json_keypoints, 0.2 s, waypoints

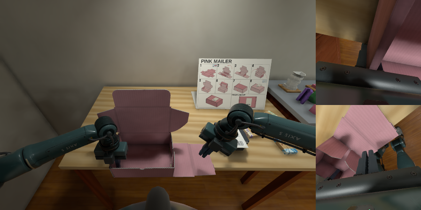R 397 -174 95, 0 31 -95, -53 -81 -26, 3. L 381 171 17, -16 -1 -99, 0 -100 1, 9. Base. Head 0 40. Camera 112 -1 574, 77 0 -64, 0 -100 0
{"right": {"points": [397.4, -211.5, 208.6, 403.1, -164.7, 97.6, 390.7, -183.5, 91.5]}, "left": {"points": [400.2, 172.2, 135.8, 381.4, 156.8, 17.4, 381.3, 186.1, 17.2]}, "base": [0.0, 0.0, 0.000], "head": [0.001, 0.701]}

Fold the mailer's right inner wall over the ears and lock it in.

{"right": {"points": [381.8, -272.8, 171.9, 384.6, -213.9, 66.9, 377.2, -230.7, 59.1]}, "left": {"points": [400.5, 173.2, 124.6, 379.6, 158.9, 6.5, 379.6, 186.0, 6.3]}, "base": [0.0, 0.1, 0.000], "head": [0.002, 0.701]}
